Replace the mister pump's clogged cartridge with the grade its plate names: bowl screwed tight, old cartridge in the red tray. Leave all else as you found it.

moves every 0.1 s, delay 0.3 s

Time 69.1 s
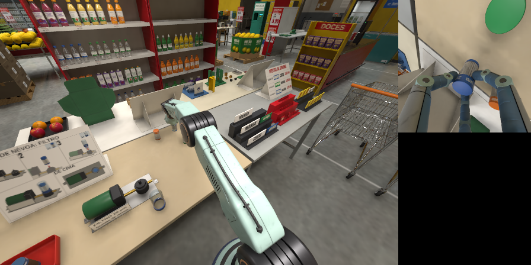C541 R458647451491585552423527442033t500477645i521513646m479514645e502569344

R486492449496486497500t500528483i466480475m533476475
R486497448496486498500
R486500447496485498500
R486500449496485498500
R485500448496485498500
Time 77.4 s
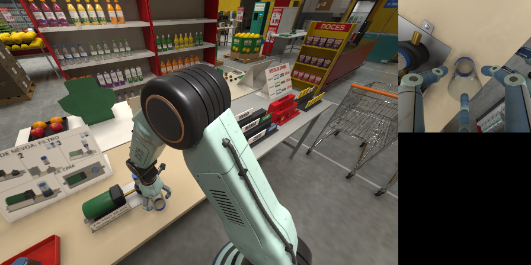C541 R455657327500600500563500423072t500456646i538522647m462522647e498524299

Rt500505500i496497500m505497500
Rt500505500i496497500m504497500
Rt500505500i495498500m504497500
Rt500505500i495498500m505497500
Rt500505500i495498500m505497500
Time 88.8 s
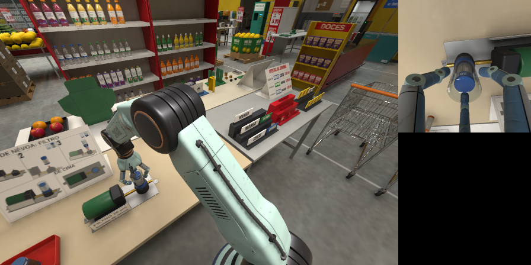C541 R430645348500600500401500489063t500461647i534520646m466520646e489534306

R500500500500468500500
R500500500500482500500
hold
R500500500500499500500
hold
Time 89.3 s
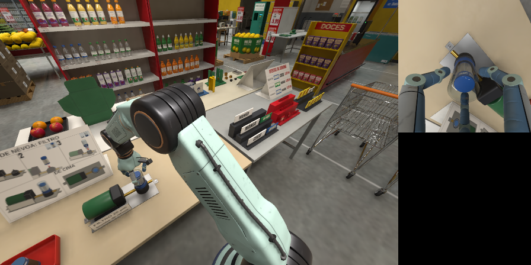C541 R430645348500600500442500418063t500461647i534520646m466520646e489533306

hold
R500500500500501500500t500505500i496498500m504497500
hold
R500500500500501500500t500506500i496498500
Rt500506500i496498500m504498500
R500500500500501500500t500503499i497498500m504498500
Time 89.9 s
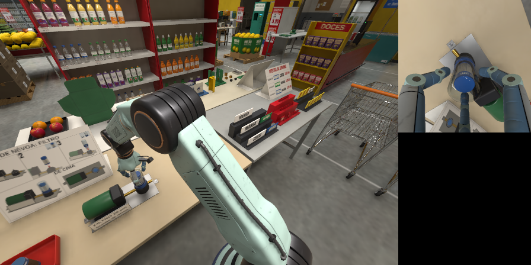C541 R430645348500600500447500415061t500462647i533519646m467520646e489533306

Rt500500499i501500500m501500500
R500500500500501500500t500513496i486491495m514492495
R500500500500503500500t500526490i471483486m528483486
R500500500500513500500t500534484i462478476m537478476
R500500499500525500500
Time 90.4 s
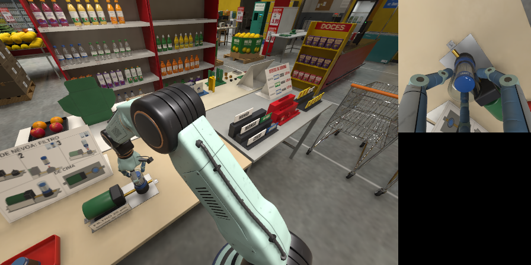C541 R430645348500600500446500416052t500466647i530517647m471517647e489533306

R500500499500539500500
R500500499500549500500
R500500499500553501500
R500500499500553501500
R500499499500554500500
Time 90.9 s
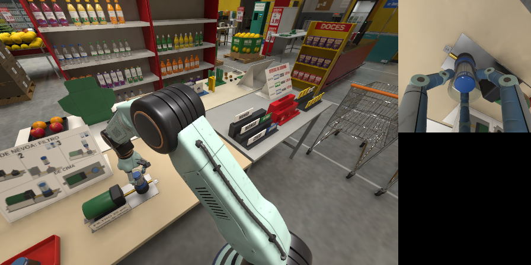C541 R430645348500600500425500434048t500469646i528517646m473516646e489534306

R500499499500554500500
R500500500500554501500
R500500500500554501500
R499499500500554500500
R499499500500553500500
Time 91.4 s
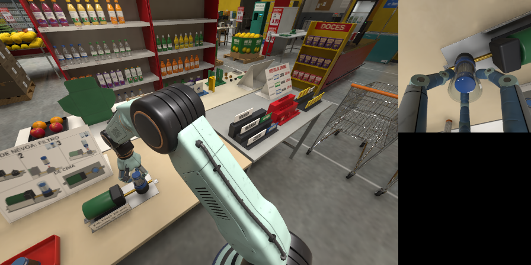C541 R430645347501600500407501536047t500469646i527517646m473516646e489533306

R499500500500553501500
R500499500500553501500
R500499500500554500500
R500500500500554500500
R500499500500553500500
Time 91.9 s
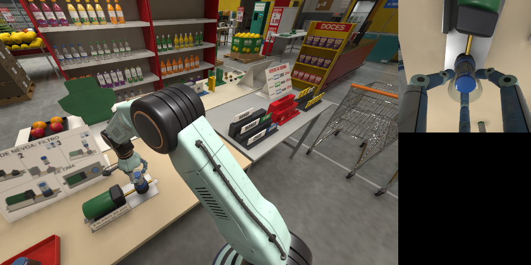C541 R430645347500600500481500598047t500469646i528517646m473516646e489534306

R500499500500554500500
R500499500500554500500
R500499500501554500500
R500499500501553500500
R500499500500552501500
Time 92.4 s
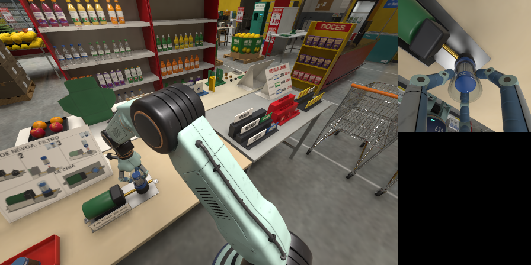C541 R430645347500600499573500568047t500469646i528517646m473516646e489534306

R500499500500544501500
R501499500500532500500
R500499500500518500500
hold
Rt500531485i464477476
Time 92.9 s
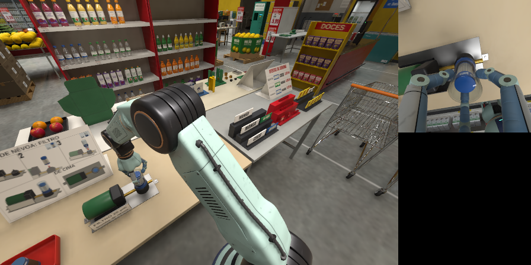C541 R429645347499600500598500481047t500469646i528517646m473516646e489533306

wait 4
R501498500
hold
hold
Rt500517494i480487491m520488491
Rt500499500i499500500m501500500
R500498499500499500500t500498500i502501500m498501500
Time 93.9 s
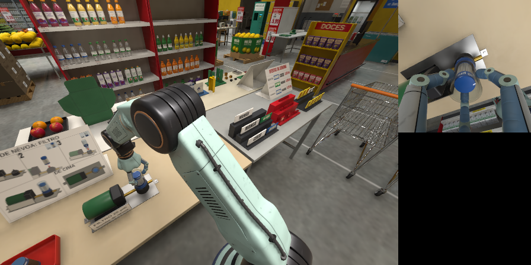C541 R430645348500600500594500466048t500469646i528517646m473516646e490533306

R500499499500497500500t500496500i503502500m497502500
R500500500500488500500t500495500i504502500m496502500
R500500500500476500500t500495500i504502500m496502500
R501500500500462499500t500497500i502501500
R501500500500452499500
R500501500500448500500
R500501500500446500500
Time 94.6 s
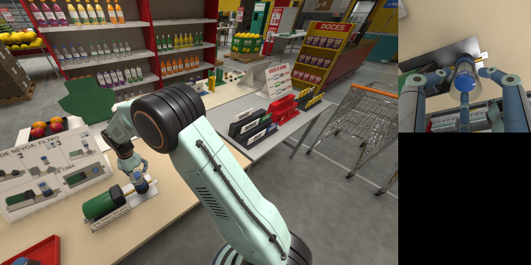C541 R429645347500600500599500484059t500462646i533519646m468518646e489533306

R500500500500446500500
R500500500500447500500
R500500501500446500500
R500500501500446500500
R500500500500446500500
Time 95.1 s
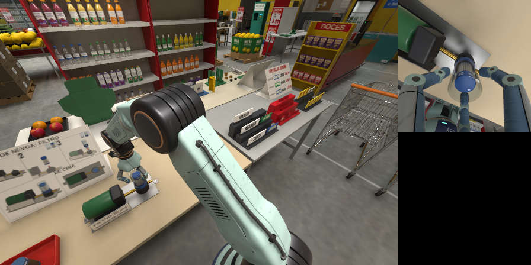C541 R430645347500600500576500565062t500461646i533520646m467519646e489533306

R500500500500446500500
R500500500500447500500
R500500500500446500500
R500500500500446499500
R500500500500447499500
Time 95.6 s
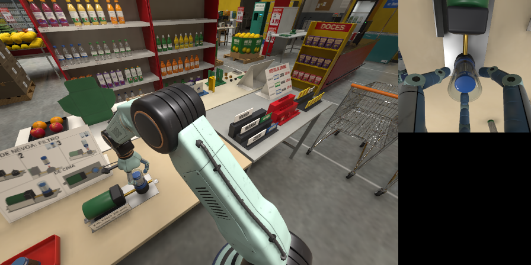C541 R430645348500600500476500597062t500461646i533520646m467519646e489533306

R500500500500446500500
R500500500500446500500
R500500500500446500500
R500500500500447500500
R500500500501447500500
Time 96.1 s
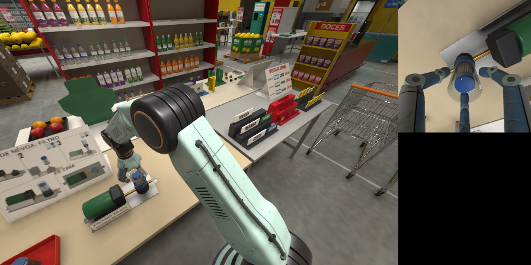C541 R430645348500600500405500531062t500461646i533520646m467519646e489534306

R500500500501448500500
R500500500500456500500
R500500500500467500500
R500500500500482500500
R500499500500494500500
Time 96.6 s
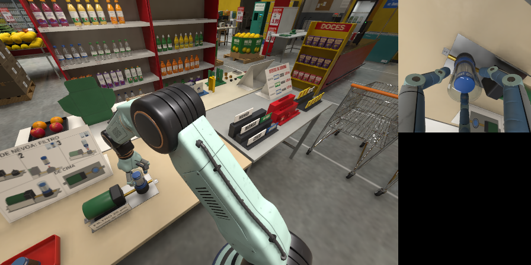C541 R430645348500600500423500437062t500461646i533520646m467519646e489533306

hold
R500500500
hold
hold
R500501500
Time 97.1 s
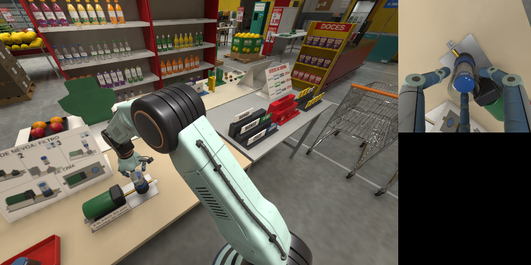C541 R430645348500600500446500416062t500461646i533520646m467519646e490533306

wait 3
Rt500505500i497498500m504498500
R500500500500501500500
Rt500505500i497498500
R500500500500501500500t500505500i497498500m503498500
Ri497498500m504498500
R500500500500501500500t500499500i497498500m499500500
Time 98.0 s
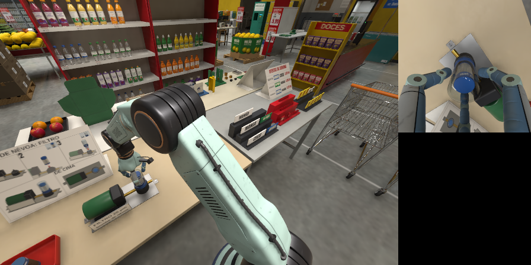C541 R430645348500600500446500416056t500465646i531519646m469518646e489533306

Rt500506498i494496498m507496498
R500501500500503500500t500519493i479487491m522487491
R500501500500513500500t500530487i466481481m535480481
R500500500500525500500t500532484i463479477m537478476
R500500499500538500500t500531485m536478477
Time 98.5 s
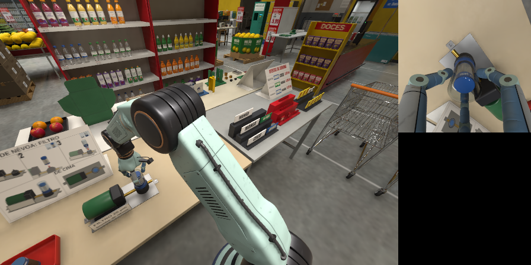C541 R430645348500600500444500417052t500467647i529517646m470517646e489533306

R500500499500549500500
R500500499500553500500
R499500499500554500500
R499500500499554500500
R499500500499554501500
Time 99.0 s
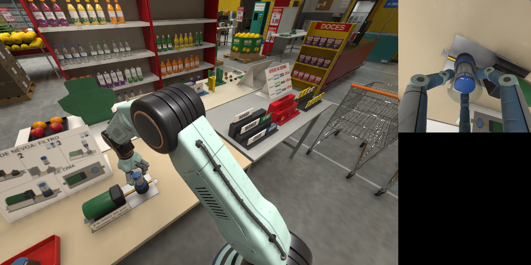C541 R430646348500600500409500459047t500469646i528516646m472516646e489534306

R499500500500553501500
R499500500500553500500
R499500500500554500500i463481477
R499499500500554500500
R500499500500554501500
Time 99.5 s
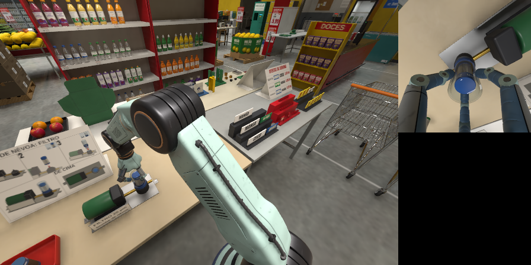C541 R430646347500600500416500555047t500469646i528516646m472516646e489534306

R500500501500553501500
R500500501500553500500
R500499501500554500500
R500499501500554501500
R500500500500553501500
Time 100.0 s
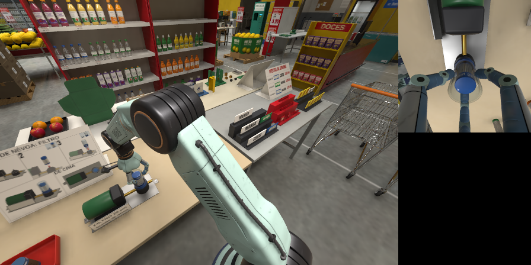C541 R430646347500600500502500600047t500469646i528516646m472516646e489534306

R500500500500553500500
R500499500500554500500
R501499500500554500500
R501499500500552500500
R501499500500544500500
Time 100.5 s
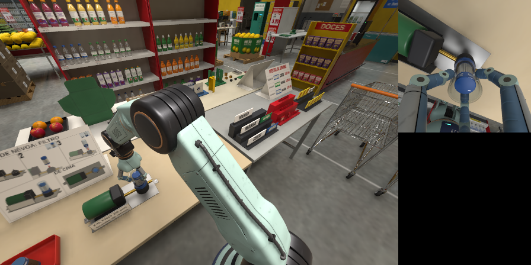C541 R429646348500600500586500552047t500469646i528516646m472516646e489534307

R501499500501533500500
R501499500501518500500
R501499500500506500500
hold
hold
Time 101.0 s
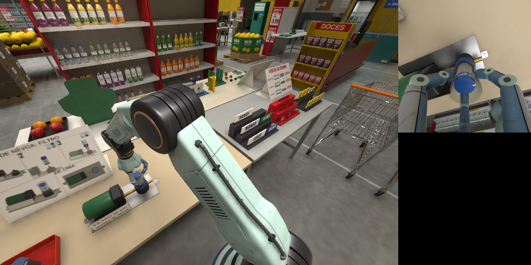C541 R430646348500600500595500469047t500469646i528516646m472516646e489534306

Rt500516494i479489491m520488491
R501499500500499500500t500499500i499500500m501500500
R501499500500498500500t500498500i502501500m498501500
R500500500501497500500t500497500i503502500m497502500
R500500500501488500500t500497500i503502500m497502500
R500500499500476500500
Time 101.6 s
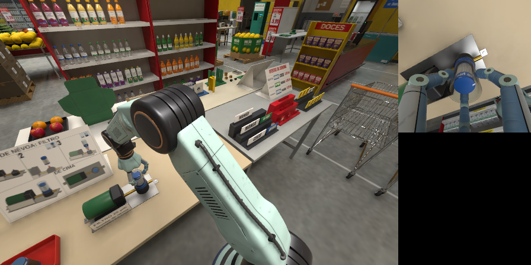C541 R430646348500600500593500465051t500467646i529517646m471516646e489534307

R500500500500462500500t500498500i502501500
R500500500500452500500t500498500m499501500
R500500500500448500500t500498500i502501500
R500500500500447500500i501501501
R500500500500447500500
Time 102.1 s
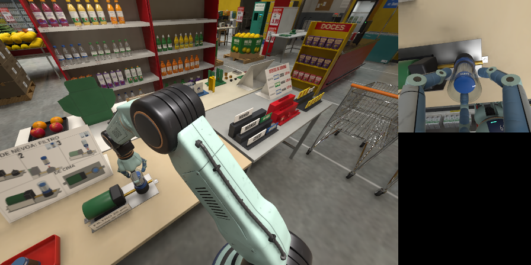C541 R430646348500600500600500509058t500463646i532519646m467518646e489534306

R500500500500447500500m499501501
R500500500500447500500
R500500500500447500500
R500500500500447499500
R500500500500446499500i501500500
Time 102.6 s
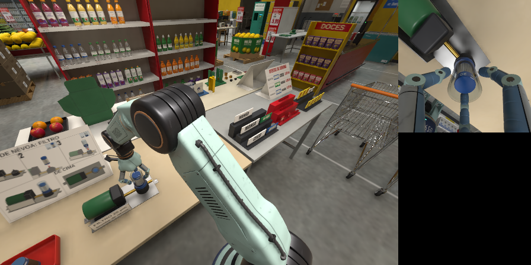C541 R430646348500600500555500583061t500462646i533520647m467519646e489534306

R500501500500447500500
R500500500500447500500
R500500500500447500500
R500500500500447500500t500499501
R500500500500447500500
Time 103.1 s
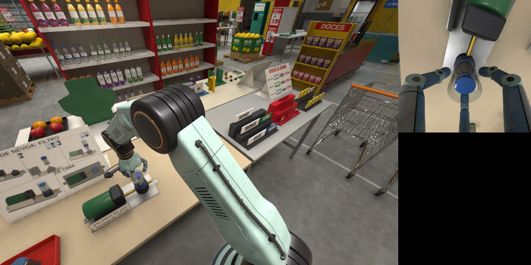C541 R430646348500600500459500591062t500462646i534520647m466520647e489534307

R500500500500447500500
R500500500501447500500
R500500500501447500500
R500500500500446499500
R500500500500447499500
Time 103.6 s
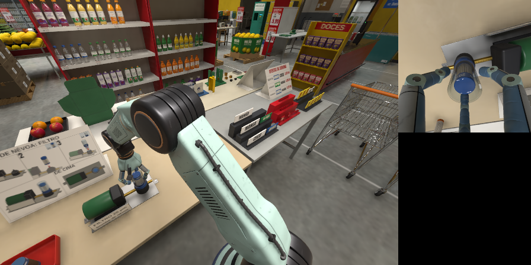C541 R430646348500600500401500515063t500461647i534520647m466520647e489534307

R500500500500447500500
R500500500500449500500
R500500500500457500500
R500500500500467500500
R500500500501482500500
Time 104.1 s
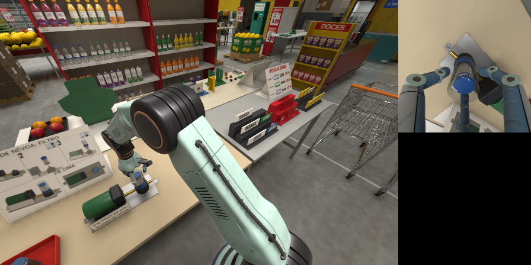C541 R430646348500600500442500418063t500461647i534520647m466520647e489534306

hold
hold
Rt500506500i495497500m505497500
R500500500500501500500
Rt500506500i495497500m505497500
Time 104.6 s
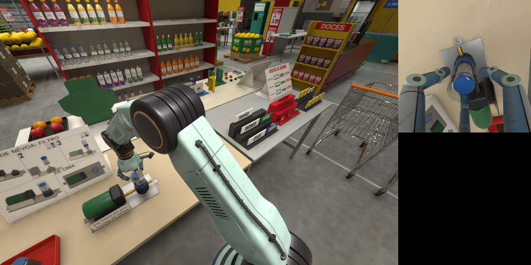C541 R430646348500600500479500402063t500461647i534520647m466520647e489534306

R500500500500501500500t500506500i495497500m505497500
Rt500501500i495497500m501499500
R500500500500501500500t500508497i491495497m509495497
Rt500520492i477486489m524486489
R500500500500503500500t500531485i464480478m536479478
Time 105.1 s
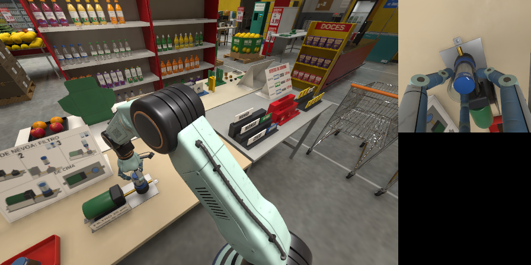C541 R430646348500600500478500403052t500467648i529517647m471517647e489534306

R500500500500513500500t500533484i462478475m538477475
R500499500500526500500
R500499499500539500500
R499499499500548500500
R499499499500553501500i462479476
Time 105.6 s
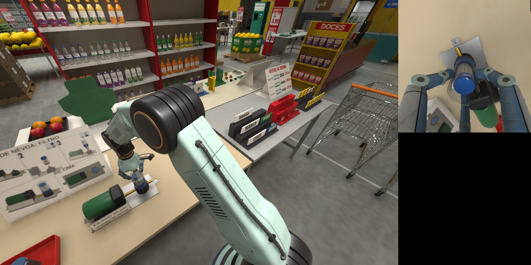C541 R430646348500600500469500405047t500469646i527516646m473517646e489534306

R500499500500554501500
R500499500499553500500
R499499500499554500500
R499499500500554501500
R499499500500553501500
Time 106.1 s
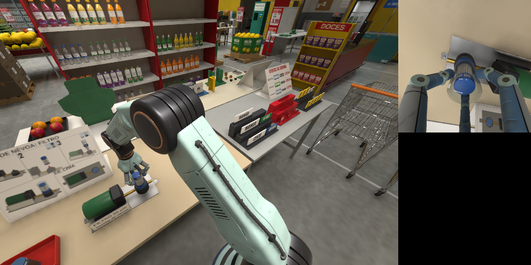C541 R430646347500600500407500463047t500469646i527515646m473517646e489534306

R499499500500554500500i462480476m536475476
R499499500500554500500
R500499500500554501500
R500499500500554501500
R500499500500553500500
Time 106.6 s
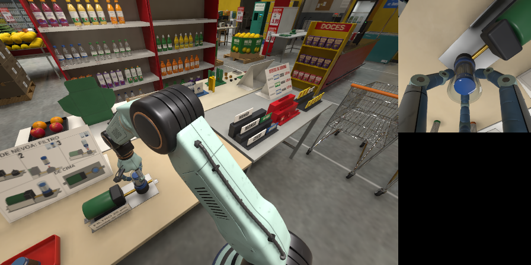C541 R429646347501600500426501567047t500469646i527516646m472517646e489534307

R500499500500553500500
R500499500500554500500
R500499500500554501500
R500499500501553501500
R500499500500553500500
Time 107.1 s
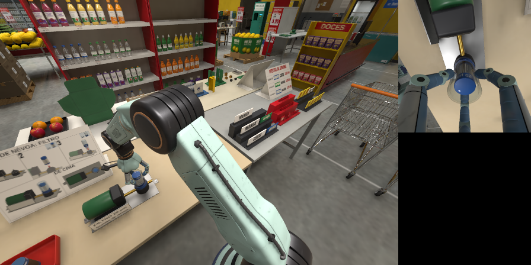C541 R429646347500600499517500599047t500469646i526516646m472516646e489534307

R500499500500553500500
R500499500500552500500
R500499500500544500500
R500499500500533500500
R500499501501520500500i457487475m530469476
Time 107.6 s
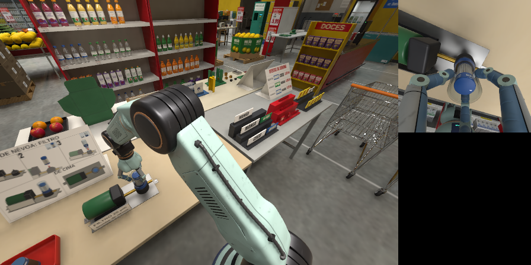C541 R429646348500600500592500539047t500469646i528515646m473518646e489534307

Ri455491475m526465477
Ri453494475m525462476
hold
Rt500524490i461493482m522469482
R500498502t500509498i487497497m509491497
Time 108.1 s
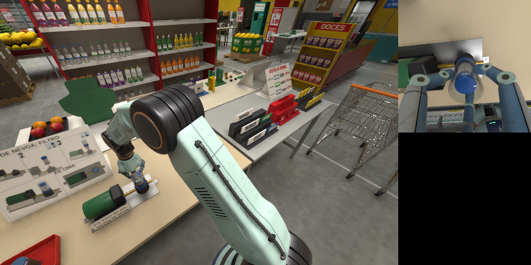C541 R430646347500600500600500501048t500469646i533507646m480524645e489534307

Rt500499500i501500500m500501500
R500497503t500497500i502502500m497502500
R500496502500502500500t500495500i503503500m495501500
R500492501t500483500i511513500m483505500
R500487500t500476500i517518500m471511499
R501484499t500481500i513516500m475504500
R501481499i507510500m486499500
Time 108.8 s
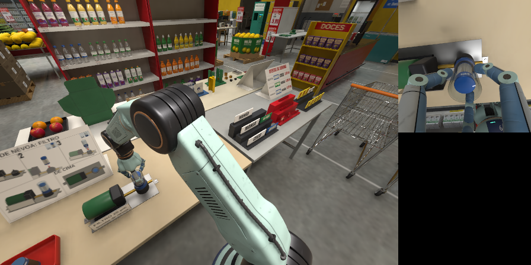C541 R429645348500600500600500500055t500465646i535509646m476527646e489534306

R500474500i502505500
R501466499501500501500
R508463494503500504500
R515464489506500508500m500499500
R520472485508500511500
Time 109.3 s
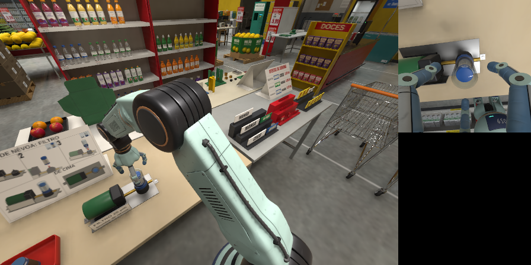C541 R430637348500600500600500499100t500442647i550527647m450531646e492530304

R522481483509500513500
R521488484509500512500
R519492486508500511500
R515495489506500508500
R510497492505500506500
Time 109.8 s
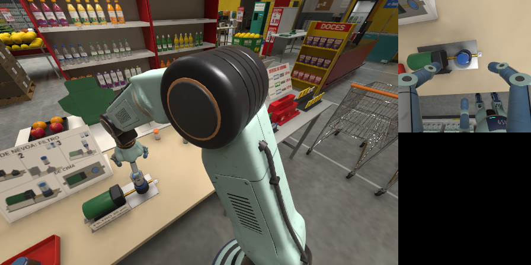C541 R436620343486599510599514499100t500442647i550529647m449529647e510515291

R505498496
hold
hold
hold
hold
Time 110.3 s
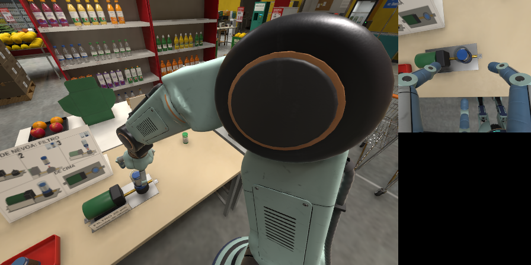C541 R444616337470593523595530502100t500442647i550529647m449529646e522509282

hold
hold
hold
hold
hold
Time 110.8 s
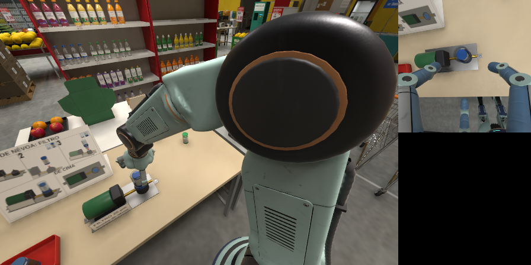C541 R444616337470593522595530502100t500442647i550529647m449529646e522509282

hold
hold
hold
hold
hold
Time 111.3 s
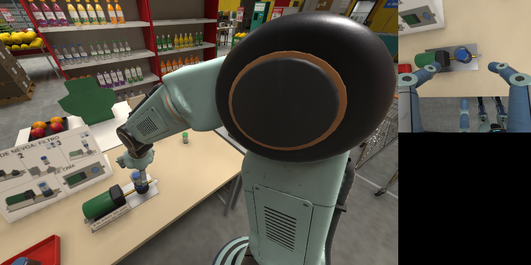C541 R444616337470593522595530502100t500442647i550529647m449529646e522509282

done
